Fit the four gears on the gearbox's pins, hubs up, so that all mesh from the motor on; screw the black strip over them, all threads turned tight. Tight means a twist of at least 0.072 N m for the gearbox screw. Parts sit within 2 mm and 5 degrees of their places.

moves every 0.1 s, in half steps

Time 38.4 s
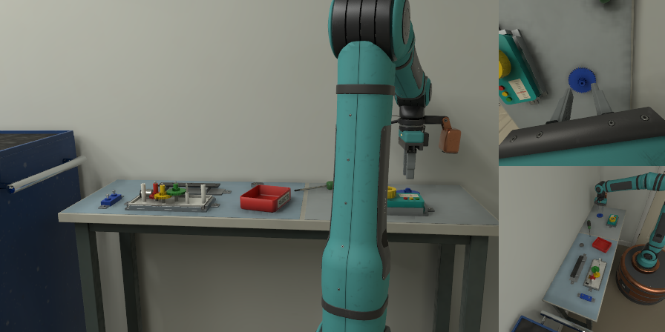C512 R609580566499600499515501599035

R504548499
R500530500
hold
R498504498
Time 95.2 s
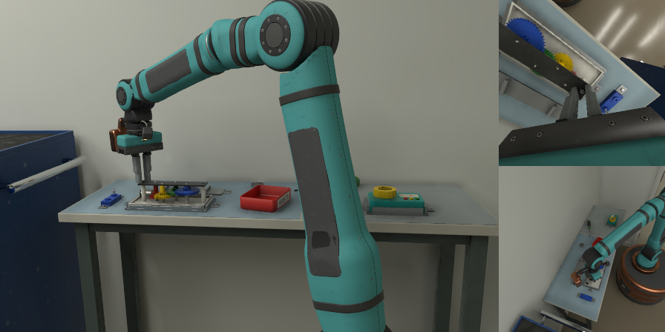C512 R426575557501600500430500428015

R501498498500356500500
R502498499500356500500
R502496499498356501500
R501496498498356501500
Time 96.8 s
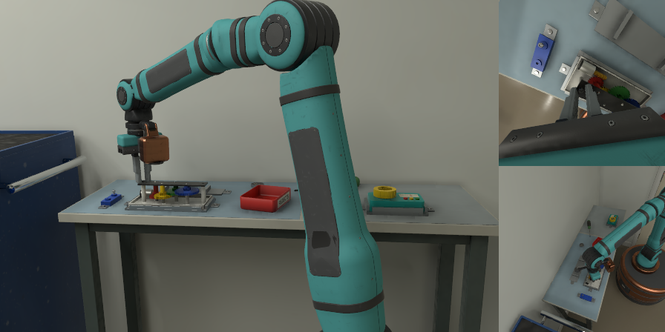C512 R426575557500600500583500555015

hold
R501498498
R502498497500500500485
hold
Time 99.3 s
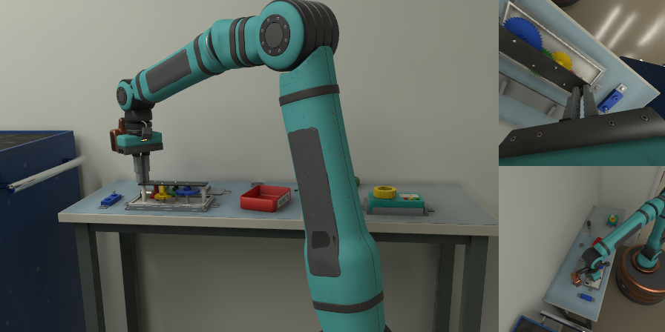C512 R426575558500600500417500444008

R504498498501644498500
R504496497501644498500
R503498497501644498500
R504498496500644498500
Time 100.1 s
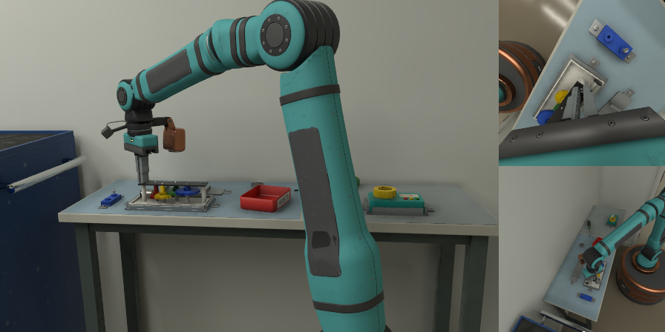C512 R426575557500600500445500584008

R501498498500644500500
R501496498500642500500
R501498498500642500500
R502498498500640500500
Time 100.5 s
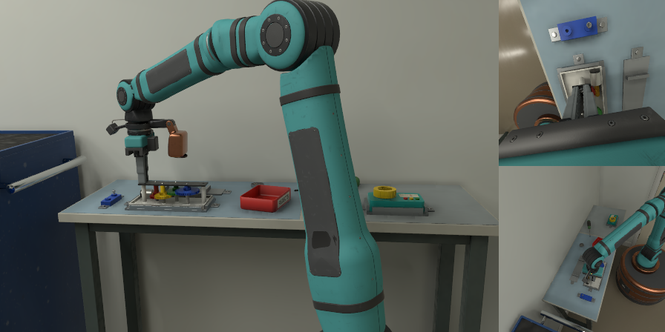C512 R426575557500600500520500598008

R502498498500608500500
R502496499500566500500
hold
hold
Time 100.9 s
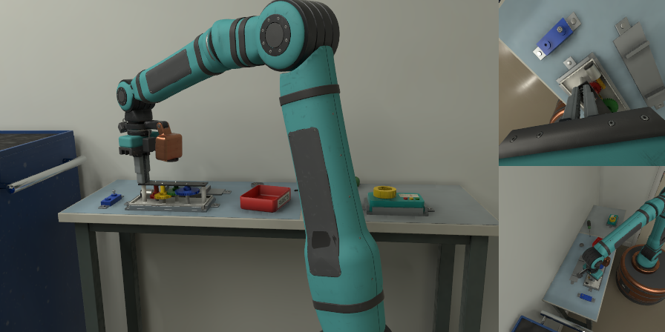C512 R426575557500600500555500584008

hold
hold
R501496497500500500510
R501496497500500500507
hold
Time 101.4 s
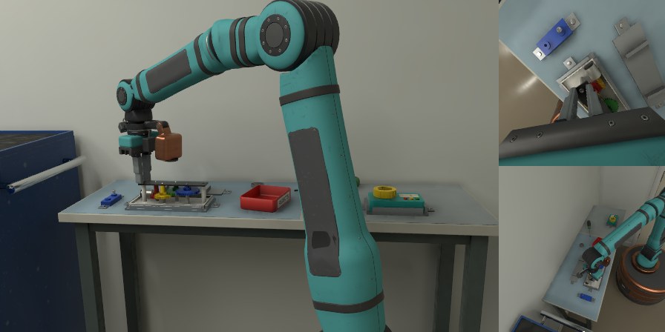C512 R426575557500600500555500583015

hold
R502498499500484500500
R503498498500444500500
R503498498500402500500
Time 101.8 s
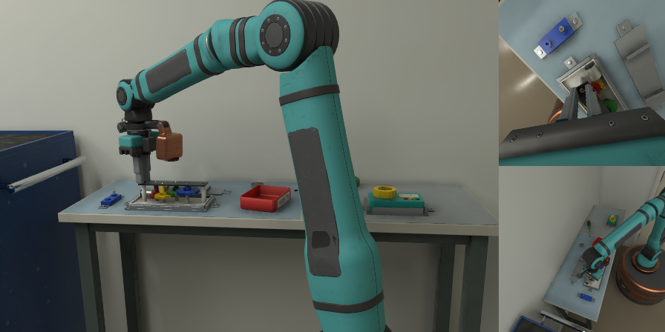C512 R426575557500600500548500588015

R501498497500374500500
R501496497500362500500
R502496498500358500500
R502496498500356500500
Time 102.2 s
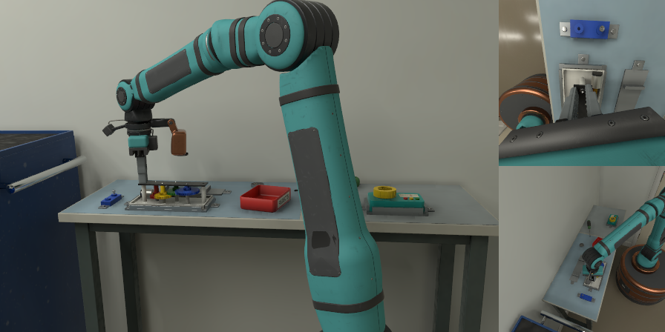C512 R426575557501600500479500598015

R502496498500356500500
R501498498500356500500
R501498498500358500500
R501498499499358501500
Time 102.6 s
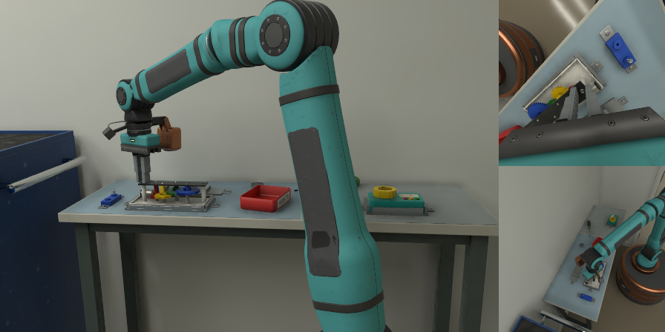C512 R426575557501600500416501554015

R502496499498358501500
R502496499500356500500
R502496498500356502500
R502496496500356502500
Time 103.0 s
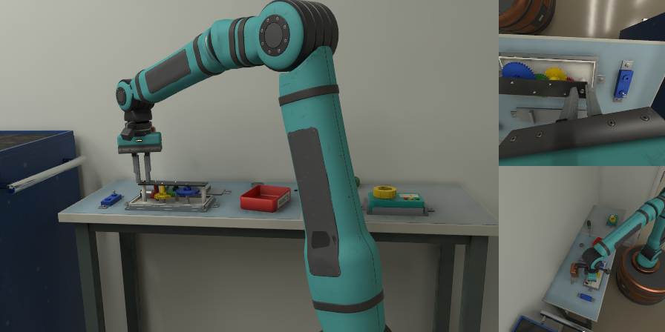C512 R426575558501600500402501479015

R503496497500356502500
R503496499500356500500
R501498498500356500500
R501498499500358500500
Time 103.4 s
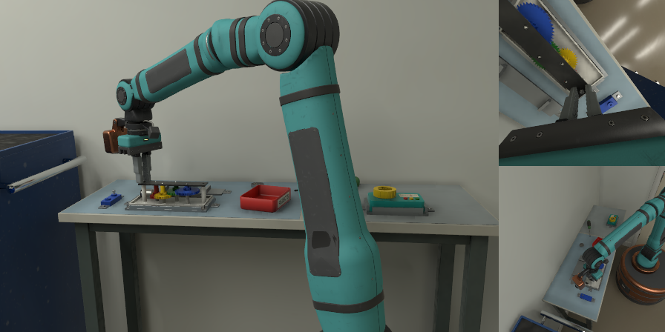C512 R426575557501600500446501416015

R502498499498358501500
R502496499498358501500
R502496498498356500500
R502496498500356500500
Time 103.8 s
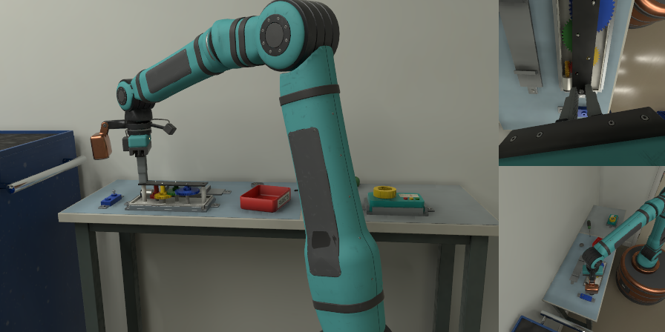C512 R426575558500600500521500402015

R500496498500356500500
R501496498500356500500
R501498498500358500500
R501498499500358500500
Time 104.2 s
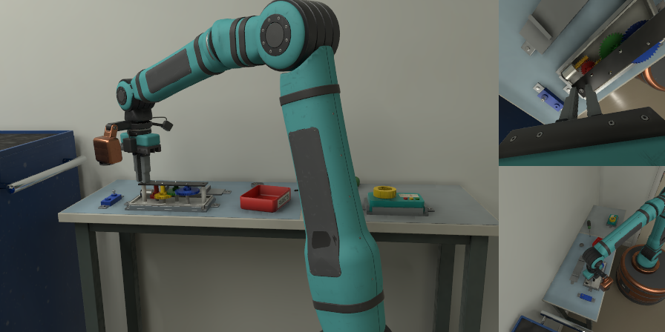C512 R426575557500600500584500446015

R502498499500358500500
R501496497499356498500
R502496498498356498500
R502496498498372500500
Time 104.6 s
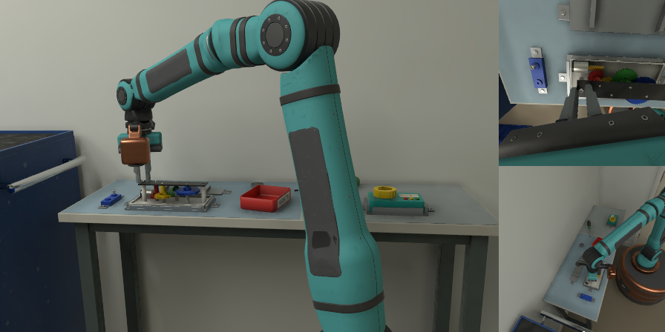C512 R426575557500600500598500521015

R501498496500414500500
R502498496500454500500
hold
hold
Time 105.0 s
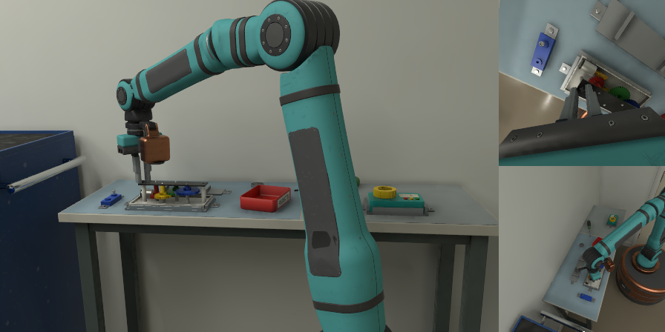C512 R426575557500600500583500556015

hold
R501496498500500500485
hold
hold
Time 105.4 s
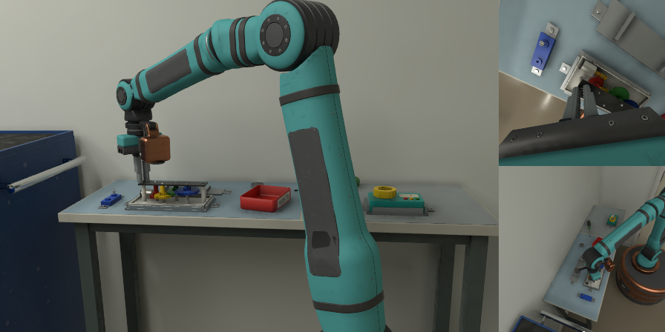C512 R426575557501600500583500556007

hold
R501496498502518501500
R501496498502558501500
R501496498502598501500
R501496498500626500500
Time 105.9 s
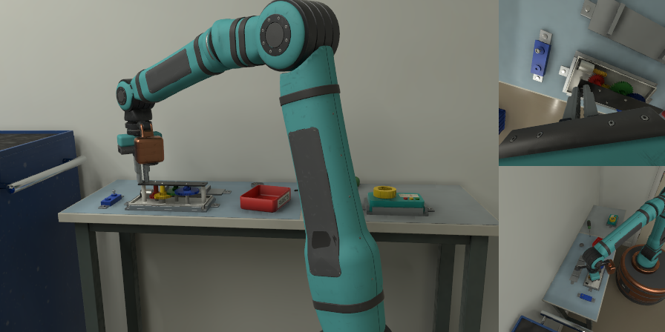C512 R426575557500600500594500535007

R503496499500638500500
R502496498500642500500
R502496498500632500500
R504496497502606500500
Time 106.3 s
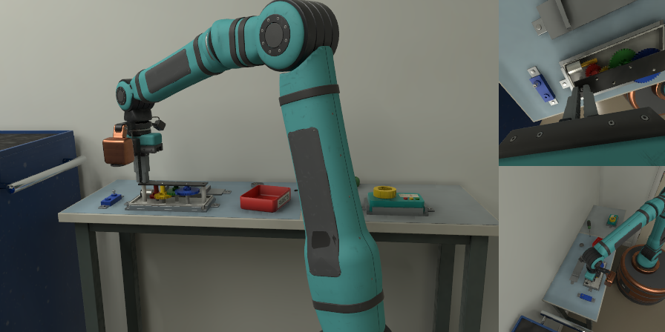C512 R426575557500600500592500462007

R504496498502578499500
R503496498500560500500
R503498498500550500500
R504498499500548500500
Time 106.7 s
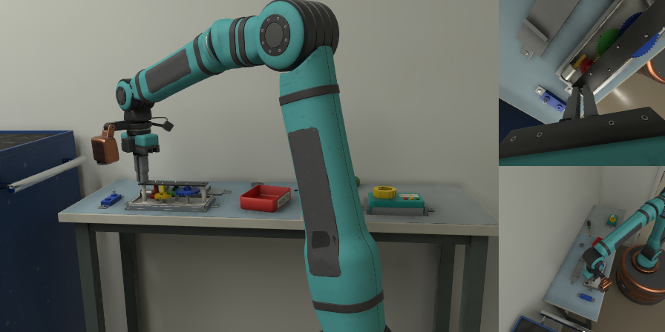C512 R426575557500600500570500429007

R504498499501558499500
R504498498501586498500
R504498498501612498500
R505498499500632500500
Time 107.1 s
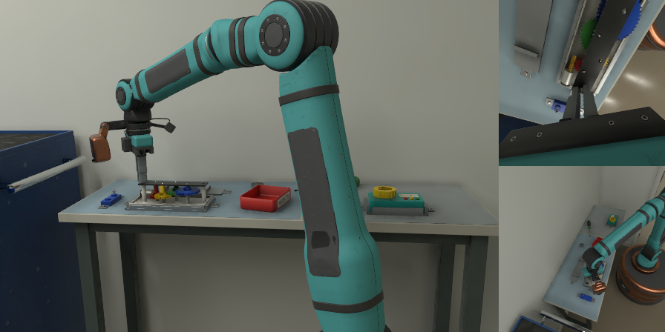C512 R426575557500600500536500407007

R505496498500628500500
R505496497500604500500
R506498496502578498500
R506498497502560498500
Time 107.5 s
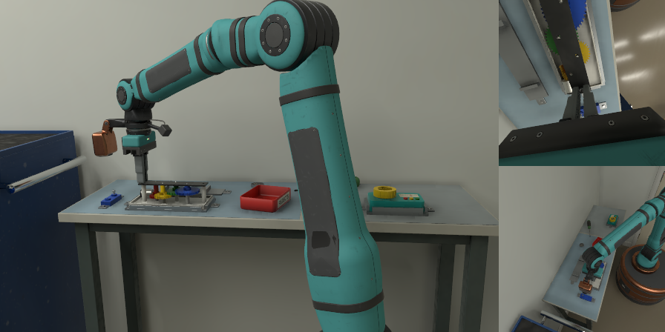C512 R426575557499600500475500403007

R505498497501552498500
R505498496499548498500
R505498496499558498500
R505498497499584498500
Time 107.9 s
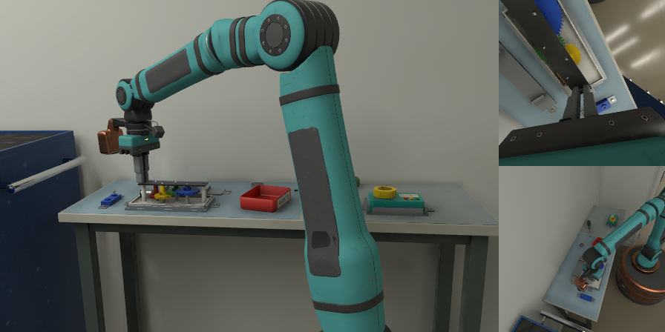C512 R426575557500600500449500414007

R505498497499612498500
R505498496499632498500
R504498496500640500500
R505498496501642498500
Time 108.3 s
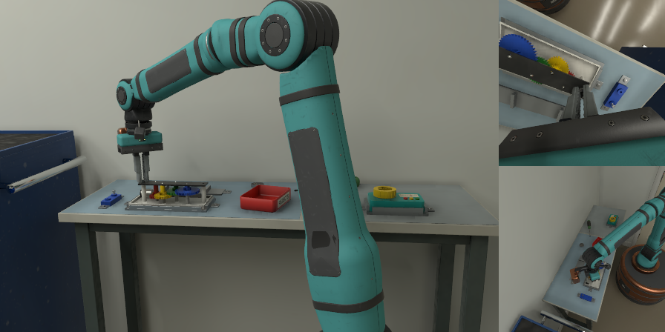C512 R426575558500600500407500463007

R504498495501632498500
R503498494500606498500
R502498494498578500500
R503498495498558500500
